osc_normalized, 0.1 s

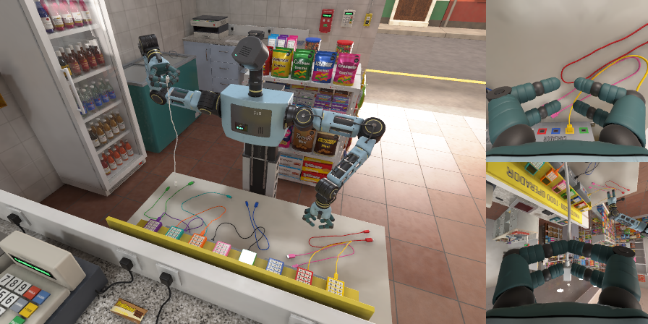R 292 -288 626, 50 65 -57, -79 61 0, 0, tips 19 -4 107, 19 6 108, -19 11 107, -19 -10 107. L 314 389 95, 0 0 -100, 5 100 0, 16, tips 19 16 109, 19 -16 109, -19 -16 109, -19 16 109. Base. Camera 1125 343 1013, -74 -28 -61, -35 94 0

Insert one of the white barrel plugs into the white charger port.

[0.000, 0.000, 0.000, 0.000, 0.000, 0.000, 0.99, 0.000, 0.000, 0.000, 0.000, 0.000, 0.000, 0.000, 0.000, 0.000, 0.000, 0.000, 0.000, 0.000, 0.000, 0.000, 0.000, 0.000, 0.000, 0.72, 0.000, 0.000, 0.000, 0.000, 0.000, 0.000, 0.000, 0.000, 0.000, 0.000, 0.000, 0.000, 0.000, 0.029, 0.000]
